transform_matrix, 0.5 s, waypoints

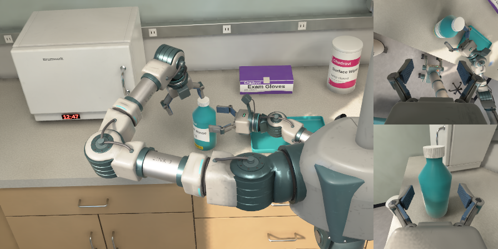R 603 196 1022, 46 88 -5, 89 -46 1, 96. L 502 299 1175, 29 -20 -94, 18 -95 26, 96. Camera -692 465 2061, 77 -11 -63, -19 -98 -6
right matrix: 0.016 0.886 0.464 0.603 0.046 -0.464 0.885 0.196 0.999 0.007 -0.048 1.022; gripper: 0.096
left matrix: 0.939 0.181 0.294 0.502 0.245 -0.949 -0.199 0.299 0.243 0.259 -0.935 1.175; gripper: 0.096

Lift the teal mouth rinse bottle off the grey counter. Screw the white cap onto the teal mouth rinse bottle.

right matrix: 0.014 0.888 0.459 0.571 0.041 -0.459 0.887 0.134 0.999 0.006 -0.043 1.056
left matrix: 0.938 0.181 0.294 0.501 0.245 -0.949 -0.197 0.298 0.243 0.257 -0.935 1.175
